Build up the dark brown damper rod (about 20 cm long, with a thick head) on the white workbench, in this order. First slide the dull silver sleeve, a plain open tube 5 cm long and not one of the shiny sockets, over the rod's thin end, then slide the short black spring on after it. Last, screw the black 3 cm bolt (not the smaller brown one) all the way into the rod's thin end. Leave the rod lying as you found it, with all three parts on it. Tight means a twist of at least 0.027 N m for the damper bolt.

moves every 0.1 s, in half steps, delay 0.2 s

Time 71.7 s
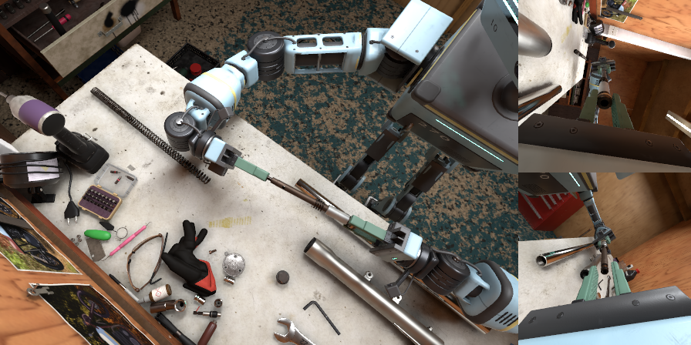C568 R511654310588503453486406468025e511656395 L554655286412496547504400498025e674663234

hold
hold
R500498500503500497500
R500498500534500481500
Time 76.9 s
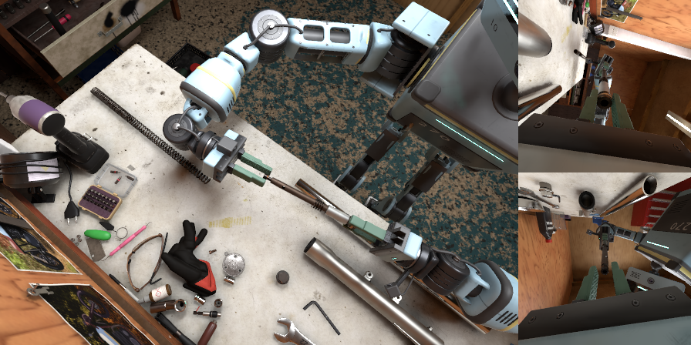C568 R511654309588503453543537582025e511639394 L554655286412496547504400498025e674664234

R500500500403498552500e499514503
R500500500405498551500
R502500499405498551500
R500500500405498551500
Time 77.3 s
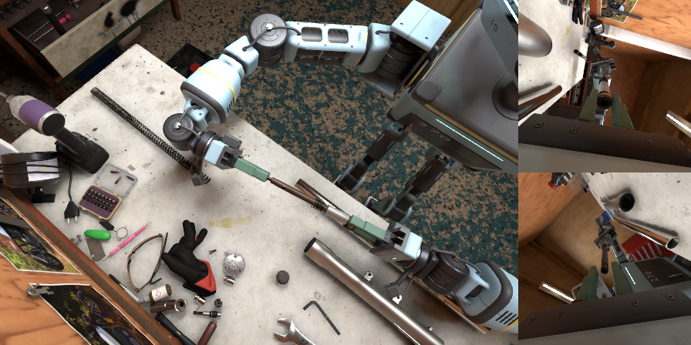C568 R511654309588502453514594531025e511643395 L554655286412496547504400498025e674664234

R500500500403498552500e501508502
R500500500403498552500
R500498500406498553500
R500500500405498551500
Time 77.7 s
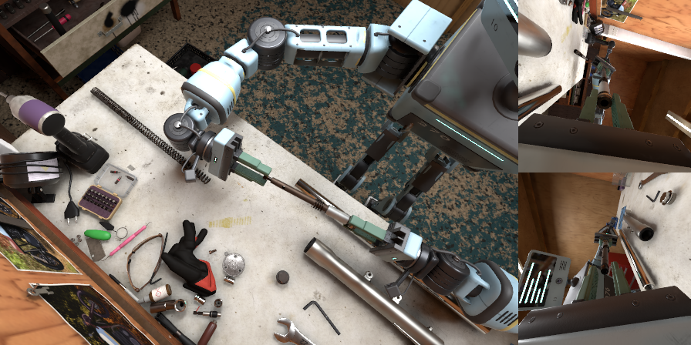C568 R511654309588502453476589460025e511646396 L554655286412496547504400498025e674664234

R500500500403496552500
R500500500403496552500e502512499
R500500500405498551500
R501500502405498551500
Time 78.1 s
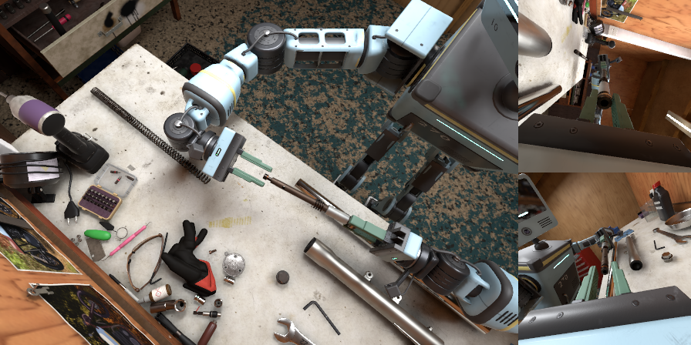C568 R511654309588502453454525415025e511650395 L554655286412496547504400498025e674664234

R501500502403498552500
R502500499403496552500e501512496
R502500499405496551500
R500498500407498551500
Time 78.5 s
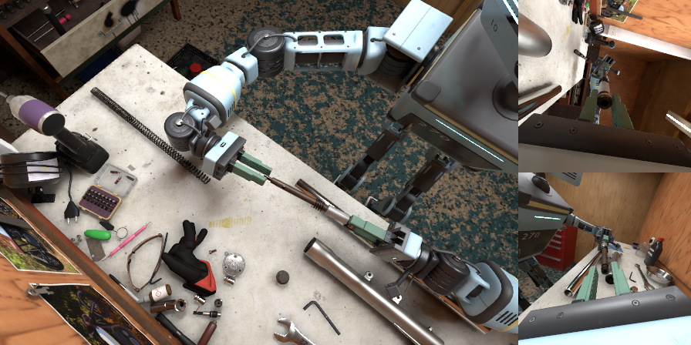C568 R511654309588502453461446425025e511654396 L554655286412496547504400498025e674664234

R500500500438500535500
R500500500475500514500
hold
R500500500500500500475
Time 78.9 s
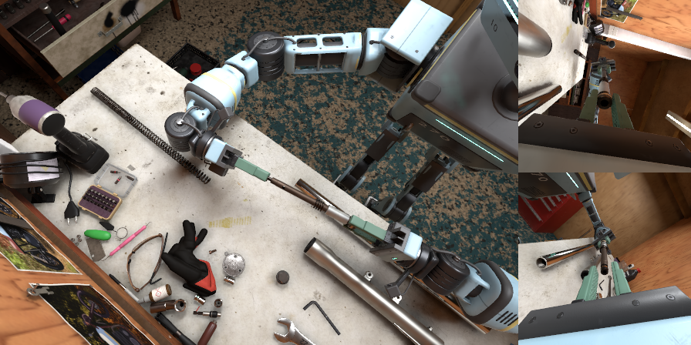C568 R511654309588503453485407467025e511656395 L554655286412496547504400498025e674664234

hold
hold
hold
R500500500503500497500
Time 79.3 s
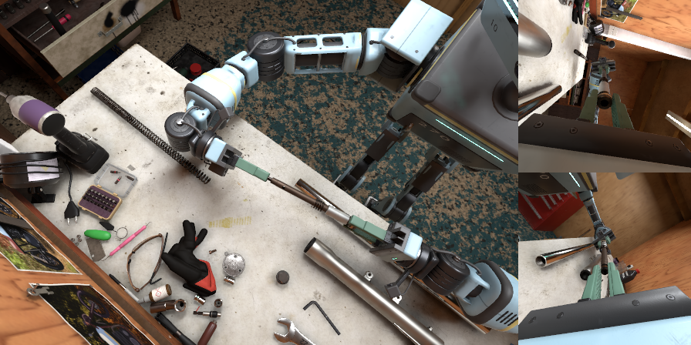C568 R511654309588503453486406468013e511656395 L554655286412496547504400498025e674664234

R500500500532500481500
R500500500572502462500e499484503
R500498500592502452500
R501500502595502449500 L501498502
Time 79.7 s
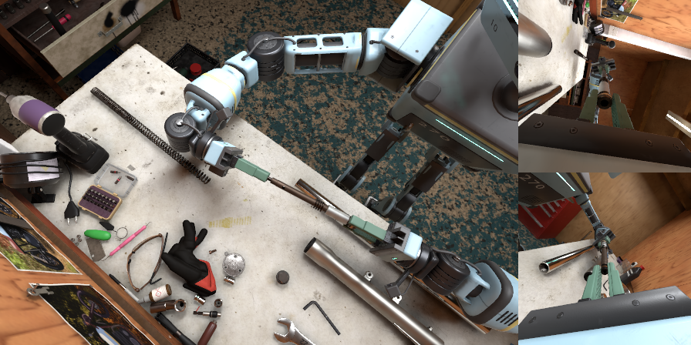C568 R511654309588502453477416452013e511656395 L554655286412496547504400498025e674663234

R500500500595502449500e501480504
R500500500595502449500
R502500499597502448500
R502500499597502448500
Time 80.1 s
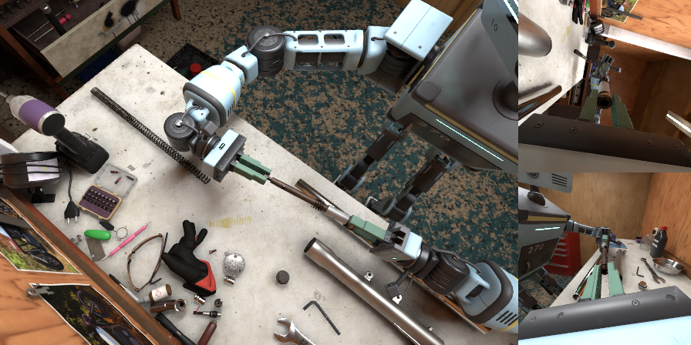C568 R511654309588503453454482413013e511652396 L553655286412496547504400498025e674663234

R500500500597502448500e500480500
R500500500597502448500
R502498499597502448500
R502500499595502449500
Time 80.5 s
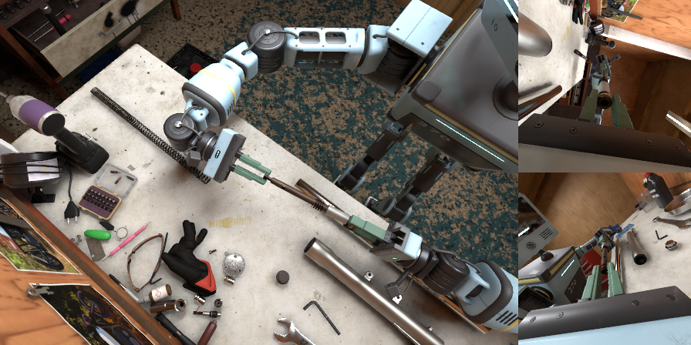C568 R511654309588503453461561431013e511649395 L554655286412496547504400498025e674664234

R503500501595504449500e498482501
R500500500597504448500
R500500500597502448500
R502500499594502447500e501480497
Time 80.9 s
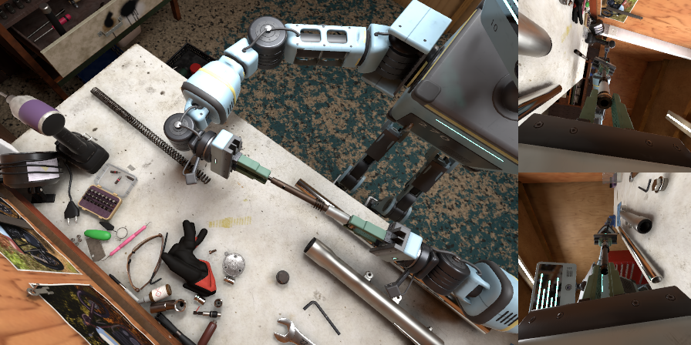C568 R511654309588503453493600494013e511645396 L554655286412496548504400498025e674664234

R502500499594502447500
R502498499595502449500
R500500500597502448500
R500500500597502448500
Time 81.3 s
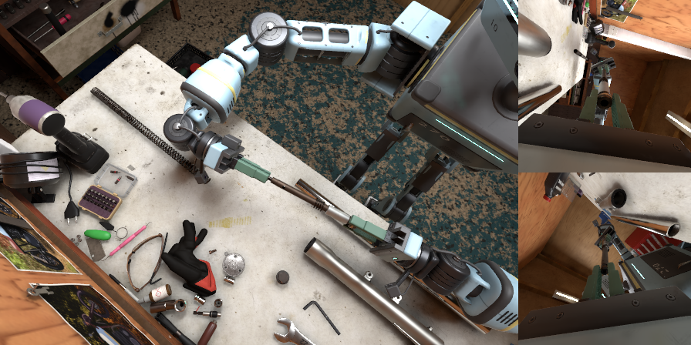C568 R511654309588502453530573561013e511641395 L554655286412496547504400498025e674664234

R500500500595502449500e501480496
R502498499595502449500
R502500499597502448500
R502500499597502448500e504480492
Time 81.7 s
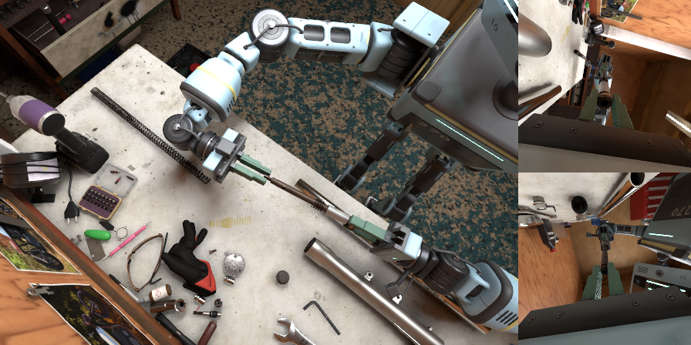C568 R511654309588503453547500588013e511638394 L554655286412496547504400498025e674663234

R500498500594502447500
R503500501594502447500
R502500499597502448500e503480489
R502500499593502449500
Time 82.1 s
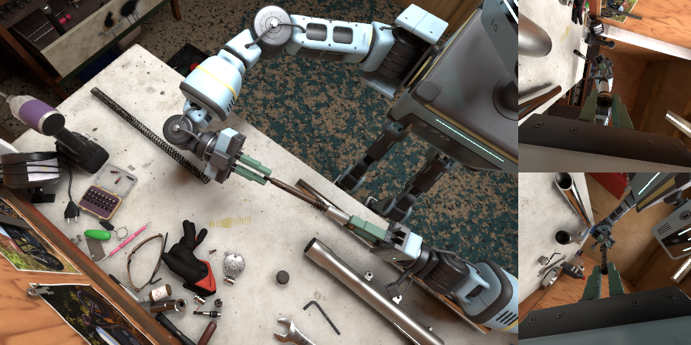C568 R511654309588503453533426558013e511634392 L554655286412495547504400498025e674664234

R502500499562502465500
R500500500525500486500
hold
hold
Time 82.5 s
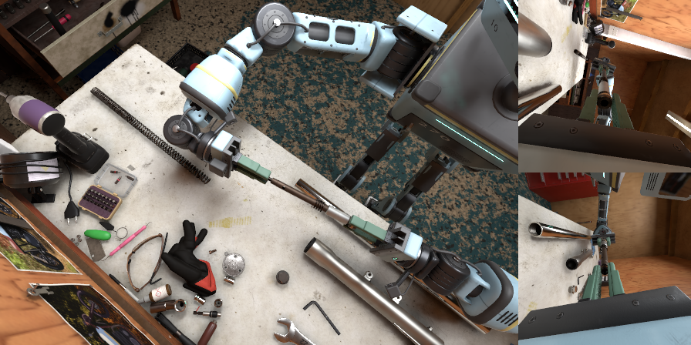C568 R511654309588503453507401507013e512631391 L554655286412496547504400498025e674664234

R503500501500500500512
hold
hold
hold
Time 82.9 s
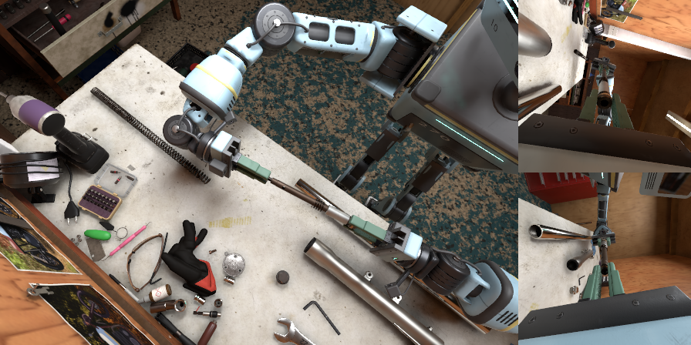C568 R511654309588503453507400507013e512631391 L554655286412496547504400498025e674664234

hold
hold
R500500500496500501500
R500500500466498517500
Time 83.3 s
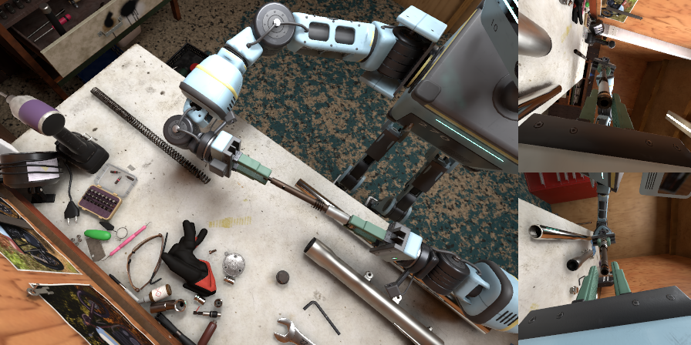C568 R511654309588503453507400507025e512631391 L554655286412496547504400498025e674664234

R500500500429498540500e496510501
R500500500411498550500
R500498500405498551500
R498500501405498551500
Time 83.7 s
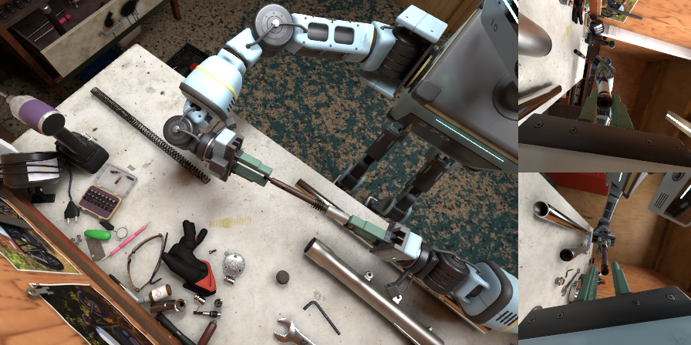C568 R512654309588503453525412541025e512632391 L553655286412496547504400498025e674664234

R498500501403498552500e497516505
R500500500403498552500
R502498499405498551500
R500500500405498551500
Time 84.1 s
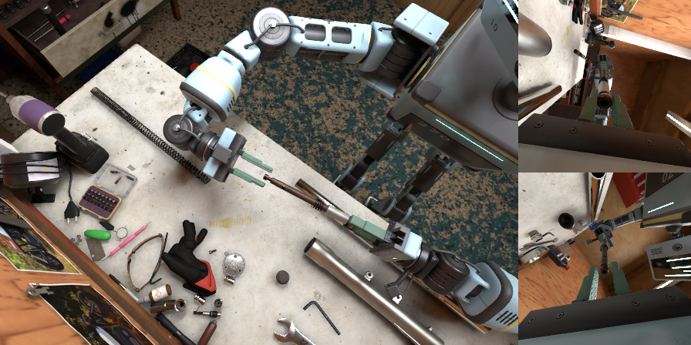C568 R511654309588502453546476585025e511636393 L554655286412496547504400498025e674664234

R500500500403496552500e501512502
R500500500404498554500
R500500500403498552500
R501500502405498551500
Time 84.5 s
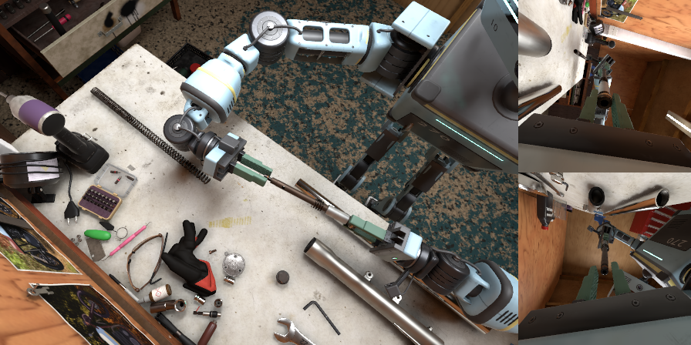C568 R511654309588502453538556574025e511640394 L553655286412496547504400498025e674664234

R500500500405498551500e499514503
R500500500403498552500
R500498500405498551500
R500498500405498551500e501510502
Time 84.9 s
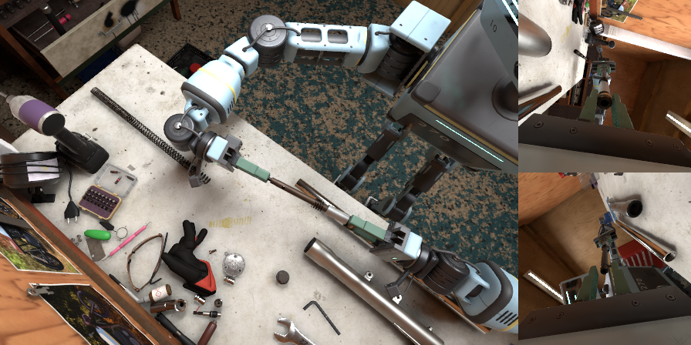C568 R511654309588502453505599514025e511644395 L553655286412496547504400498025e674664234

R500500500403498552500
R500500500404496554500
R500502500405498551500
R500500500403498552500e501512502
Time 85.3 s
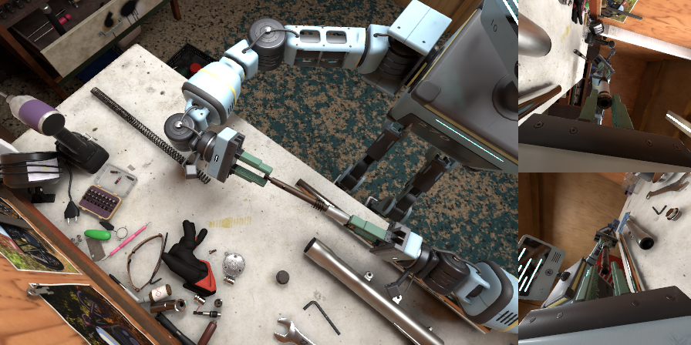C568 R511654309588502453468577445025e511647396 L554655286412496547504400498025e674663234

R501500502403498552500
R502498499405496551500
R502502499405496551500
R500500500405498551500e499512498
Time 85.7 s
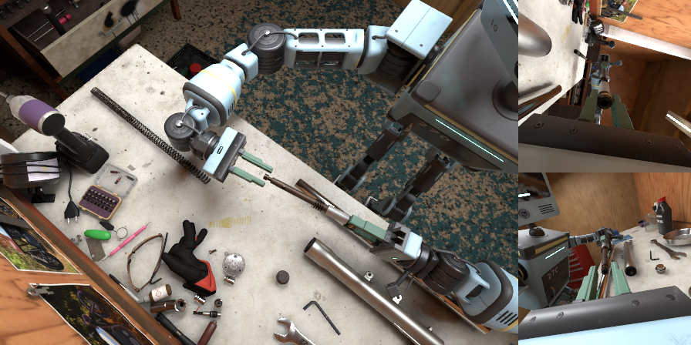C568 R511654309588502453453505412025e511650396 L554655286412496547504400498025e674664234

R501500502405498551500
R501498502403498552500
R500500500407496551500e503514497
R500500500438498535500
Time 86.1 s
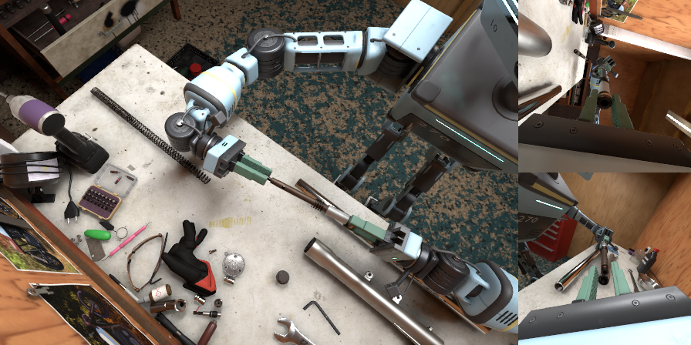C568 R511654309588503453468430437025e511654396 L554655286412496547504400498025e674664234

R500500500475500514500
hold
R500500500500500500475
hold
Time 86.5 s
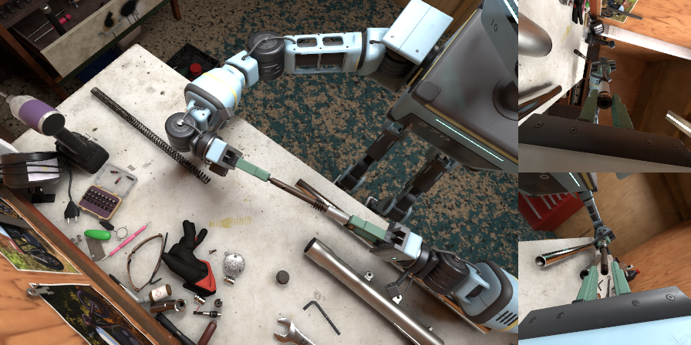C568 R511654309588503453486406468025e511656395 L554655286412496547504400498025e674664234

hold
hold
R500500500503500497500
R500500500534500481500
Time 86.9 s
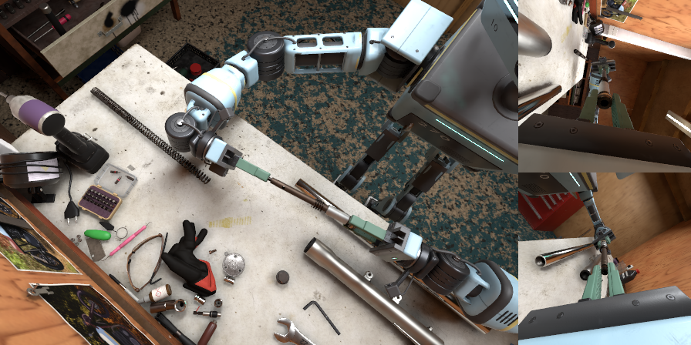C568 R511654309588503453486406468013e511656395 L554655286412496547504400498025e674664234

R500500500572502462500
R500498500590502452500e499480503
R500500500595502449500
R500500500597502448500
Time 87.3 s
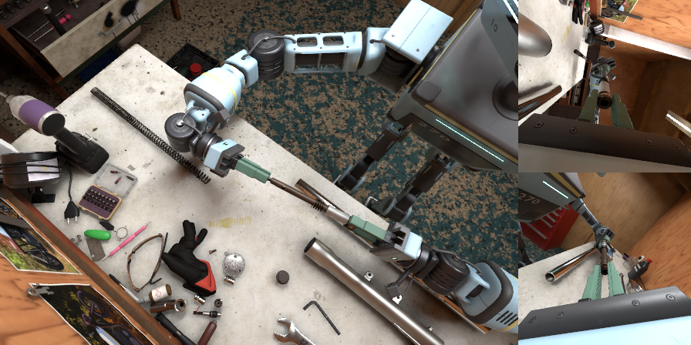C568 R511654309588503453469428438013e511655395 L554655286412496547504400498025e674663234

R500500500597504448500
R502500499597504448500e499480504
R503500501595502449500
R502500499595502449500
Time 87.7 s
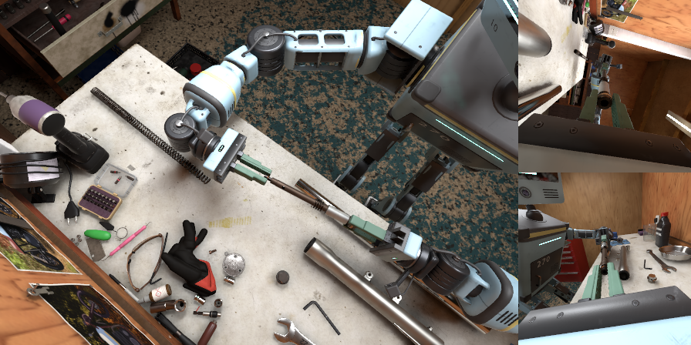C568 R511654309588503453453503412013e511652395 L553655286412496547504400498025e674663234

R500500500597502448500
R500500500597502448500e499480496
R502500499595502449500
R502498499595502449500
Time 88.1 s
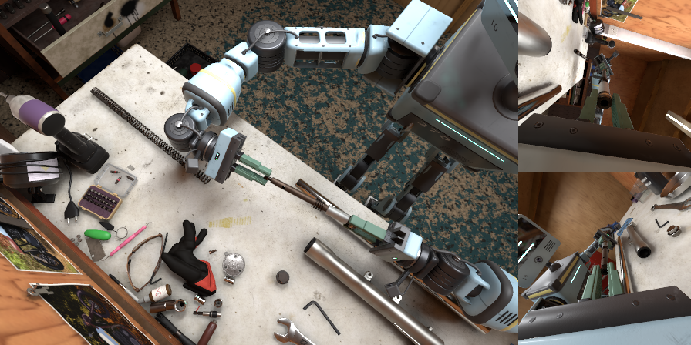C568 R511654309588503453467576444013e511648396 L554655286412496548504400498025e674664234

R502500499597502448500
R500500500596502446500e501478497
R500500500596504446500
R502498499595502449500
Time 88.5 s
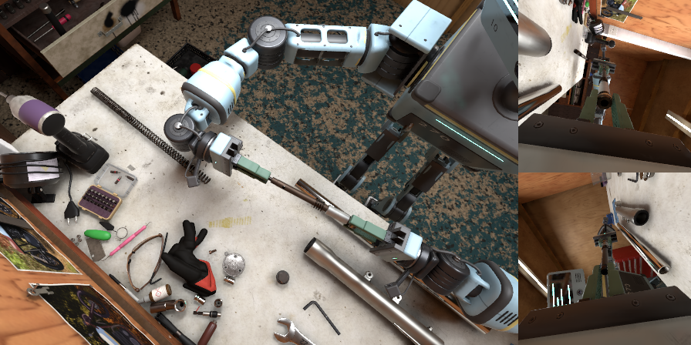C568 R511654309588503453503599512013e511645395 L554655286412496548504400498025e674664234

R503500501595502449500
R500500500597502448500
R500500500597502448500e501480496
R502500499595502449500
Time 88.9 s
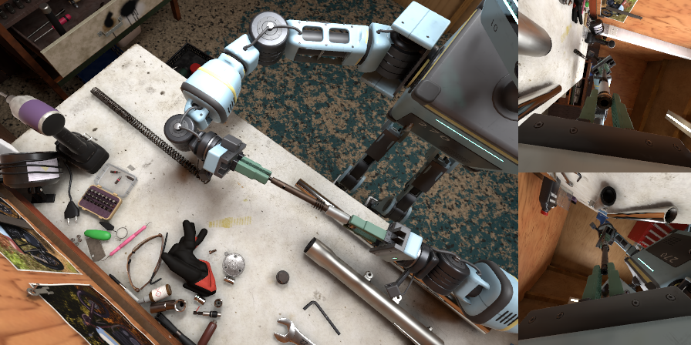C568 R512654309588503453537558573013e511641395 L554655286412495548504400498025e674664234

R502498499595502449500
R502500499595502449500e504480492
R500500500595502449500
R502500499597502448500
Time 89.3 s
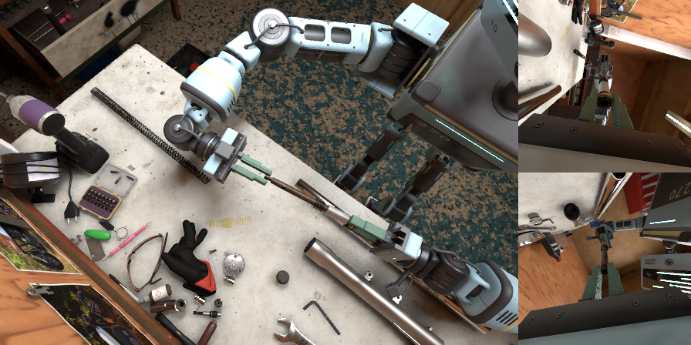C568 R512654309588503453547479586013e511637394 L554655286412495547504400498025e674664234

R500500500597502448500
R502500499596502446500e502480487
R502498499593502449500
R502498499562502465500
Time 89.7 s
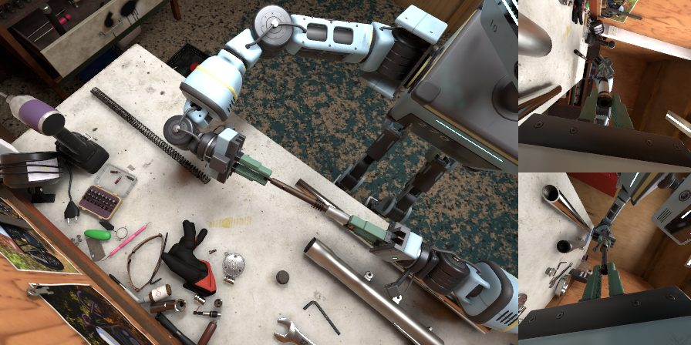C568 R512654309588503453526413543013e512634392 L554655286412496547504400498025e674663234

R500500500525500486500
hold
hold
R503500501498500501513
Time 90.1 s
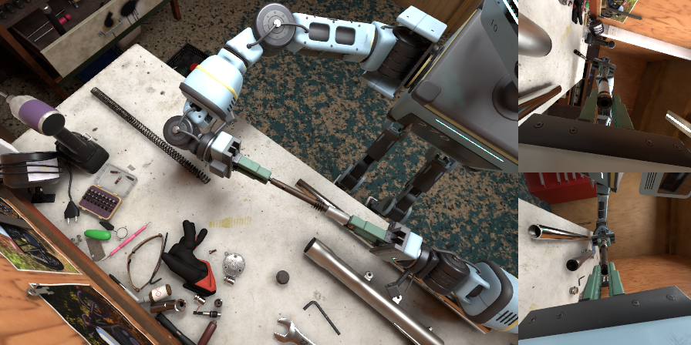C568 R512654309588503453507400507013e512631391 L554655286412495547504400498025e674664234

hold
R500500500
hold
R500500500498500501500
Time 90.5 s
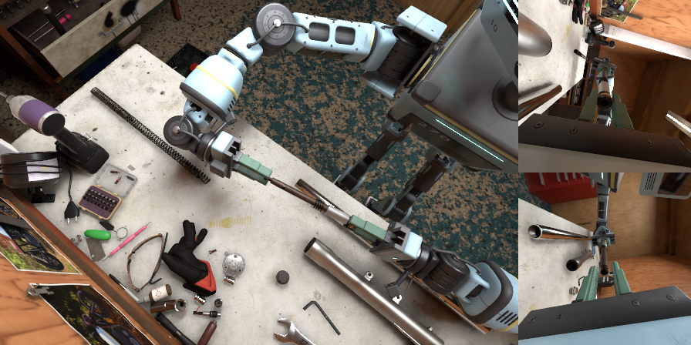C568 R512654309588503453507400507026e512631391 L554655286412496547504400498025e674664234

R500500500468500517500
R500500500429498540500e497512505
R500500500409498550500
R500500500405498551500
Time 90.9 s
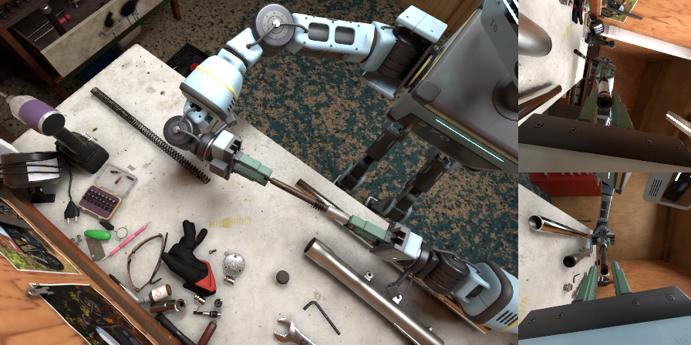C568 R512654309588502453516404525026e512632391 L554655286412496547504400498025e674664234

R501500502405498551500e496516506
R500500500403498552500
R500500500403498552500
R500500500405498551500
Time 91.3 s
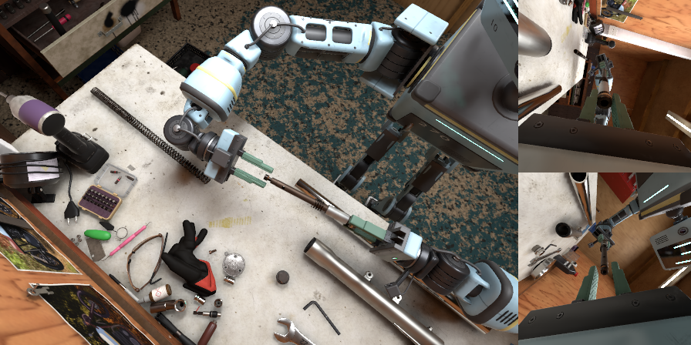C568 R512654309588503453543457579026e511635393 L554655286412496547504400498025e674664234

R500498500405498551500e499512504
R501500502404498554500
R500500500404498554500
R500500500405498551500
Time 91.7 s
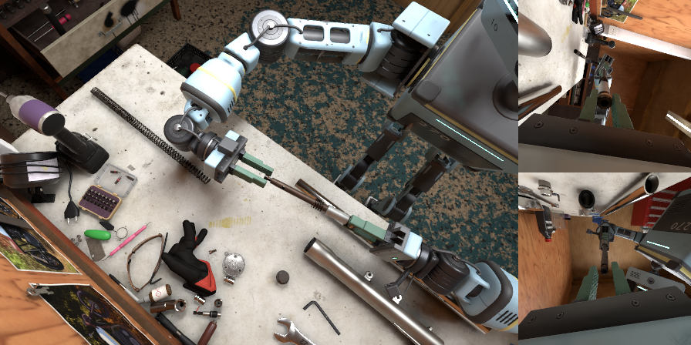C568 R512654309588502453543537582026e511639394 L554655286412496547504400498025e674664234

R500500500405498551500e499512503
R500500500403496552500
R500500500403496552500
R500500500405498551500
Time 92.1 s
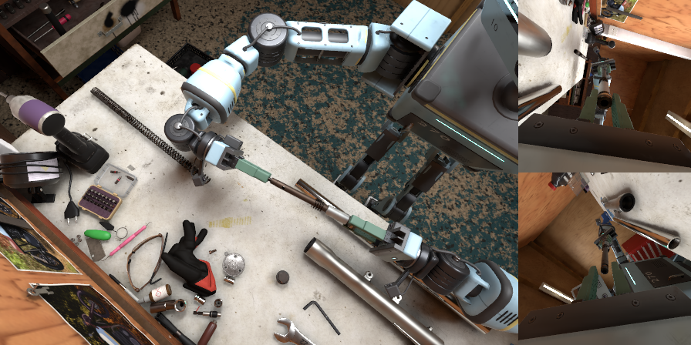C568 R512654309588503453514594532026e511643395 L553655286412496547504400498025e674664234

R501500502405498551500e499514503
R503500501403498552500
R502500499403498552500
R500500500405498551500e501510502
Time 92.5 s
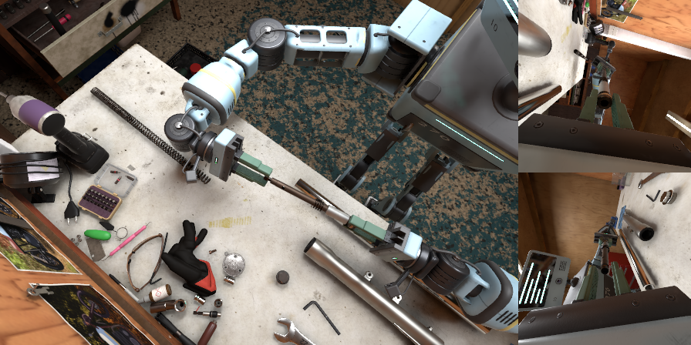C568 R512654309588503453476589461026e511646395 L554655286412496547504400498025e674664234

R498500501405498551500
R500498500403498552500
R500500500403496552500
R500500500405496551500e501512496
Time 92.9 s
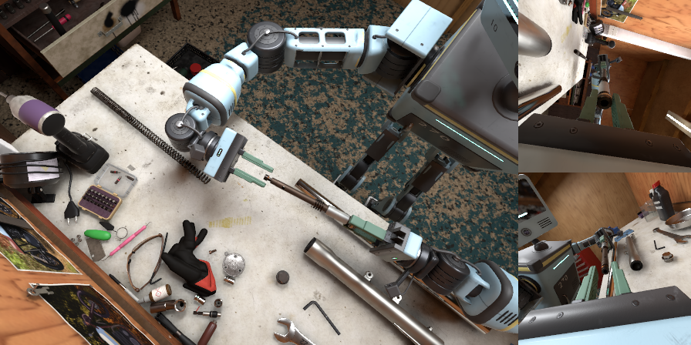C568 R512654309588503453454526415026e511649396 L554655286412496547504400498025e674664234

R500500500405498551500
R502500499403498552500
R500500500403498552500
R500500500407498551500e502512499
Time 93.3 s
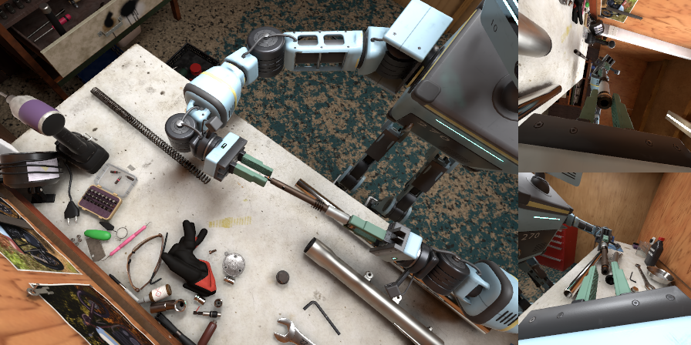C568 R512654309588502453461446425026e511653396 L554655286412496547504400498025e674664234

R500500500438498535500
R500498500475498514500
R500500500
R500500500500500500475
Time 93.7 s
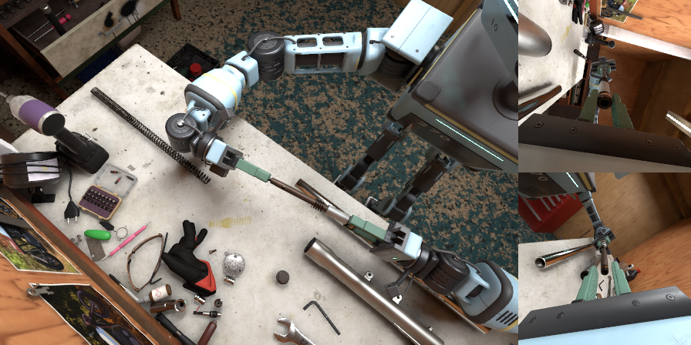C568 R512654309588502453485407467026e511656395 L554655286412496547504400498025e674664234

hold
hold
hold
R501500502504500499500
